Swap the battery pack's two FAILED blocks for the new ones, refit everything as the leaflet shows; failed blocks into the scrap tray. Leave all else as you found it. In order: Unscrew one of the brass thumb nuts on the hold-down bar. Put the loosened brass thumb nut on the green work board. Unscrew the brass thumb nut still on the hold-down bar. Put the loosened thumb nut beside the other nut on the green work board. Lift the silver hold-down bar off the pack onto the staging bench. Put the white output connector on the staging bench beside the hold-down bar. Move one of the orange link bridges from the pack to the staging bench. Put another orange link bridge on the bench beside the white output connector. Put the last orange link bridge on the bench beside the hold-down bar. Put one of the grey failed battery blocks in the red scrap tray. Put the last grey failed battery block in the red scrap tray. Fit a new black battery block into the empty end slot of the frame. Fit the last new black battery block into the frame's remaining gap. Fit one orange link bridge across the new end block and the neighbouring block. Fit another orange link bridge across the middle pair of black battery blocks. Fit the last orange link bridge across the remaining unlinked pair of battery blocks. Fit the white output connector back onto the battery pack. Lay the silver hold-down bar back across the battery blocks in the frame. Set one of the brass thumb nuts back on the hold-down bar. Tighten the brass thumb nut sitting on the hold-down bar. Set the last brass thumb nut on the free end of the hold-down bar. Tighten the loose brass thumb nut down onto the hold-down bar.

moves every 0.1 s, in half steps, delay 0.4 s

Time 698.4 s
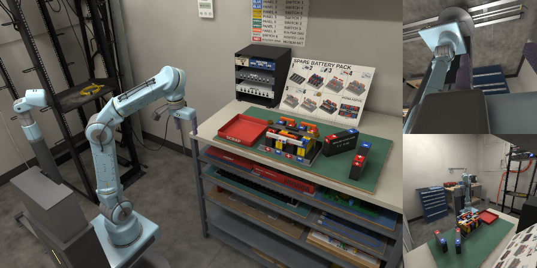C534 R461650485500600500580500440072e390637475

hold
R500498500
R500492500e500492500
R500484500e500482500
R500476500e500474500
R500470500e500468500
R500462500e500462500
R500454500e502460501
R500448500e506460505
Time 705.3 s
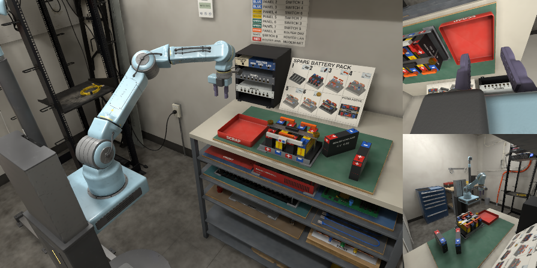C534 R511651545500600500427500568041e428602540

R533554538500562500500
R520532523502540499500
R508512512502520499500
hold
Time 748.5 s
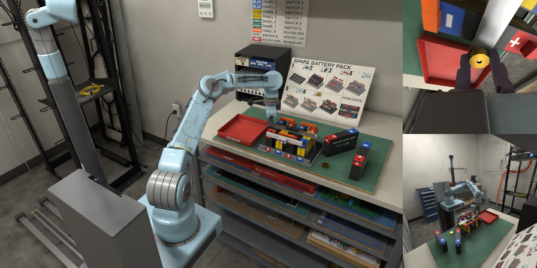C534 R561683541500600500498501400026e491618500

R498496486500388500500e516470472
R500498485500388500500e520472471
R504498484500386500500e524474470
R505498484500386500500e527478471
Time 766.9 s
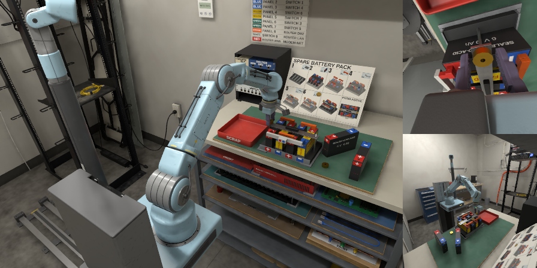C534 R557682535500600500570500571036e502601483

R503500518500618500500
R507500517500616500500
R512500511500618500500
R512502511500618500500
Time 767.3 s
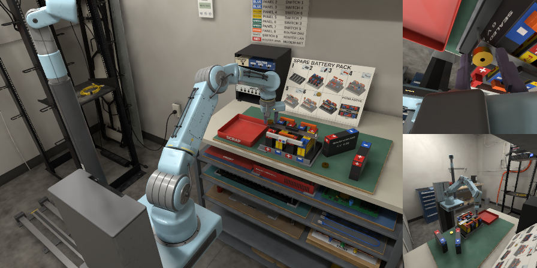C534 R556682538500600500600500493036e496604489

R513502509500618500500e492542528
R516500504500616500500
R516500499500616500500
R515500495500616500500
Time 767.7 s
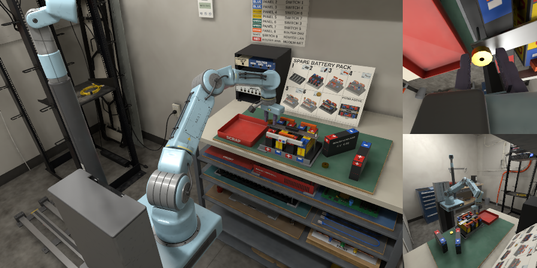C534 R558682541500600501557501418036e492611496

R515502493500618500500
R514502490500618500500e497538518
R512500486500618500500
R506500486500618500500
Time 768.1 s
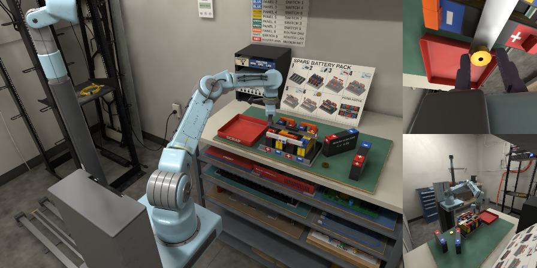C534 R561682542500600500472500404036e491619501

R504500484500618500500
R501502483500616500500e486532515
R497502482499618498500e483536518
R491500484499618498500e478536517
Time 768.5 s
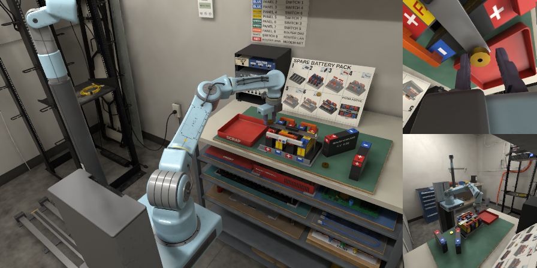C534 R564682539500600500408500461036e490627504

R490500486500618500500e481536514
R488500489500614500500e483538514
R488502493499596498500
R489502497499574498500
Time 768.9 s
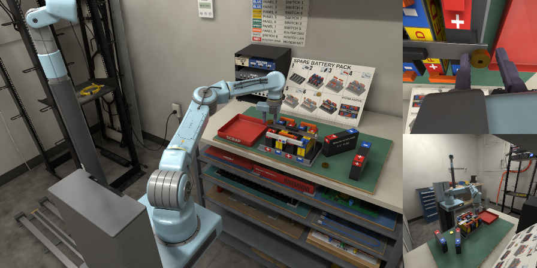C534 R563682536500600499412500547036e487633507

R494500502500542500500
R499500504500514500464
R499500504
hold
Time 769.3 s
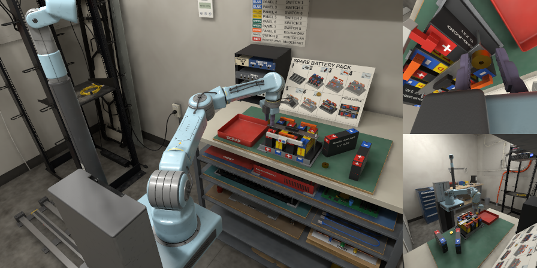C534 R561682534500600500471500596036e484641510

hold
R500500500500500500500
hold
R500500500500498500500
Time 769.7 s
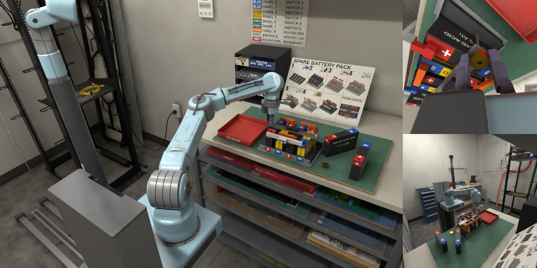C534 R560682534500600500483500599026e483643511

R502500501500476500500
R505500503500450500500
R507500504500420500500
R511500507501398502500
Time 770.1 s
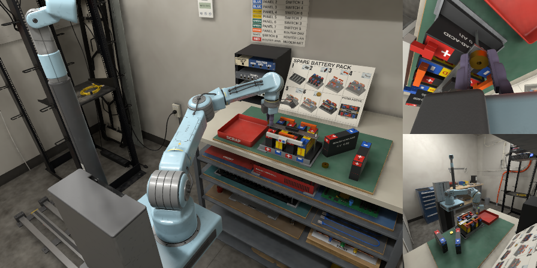C534 R560682535500600500483500598024e483643511

R510498512501388502500e517468486
R507498515501386502500
R503498516501386502500
R501498516501384502500
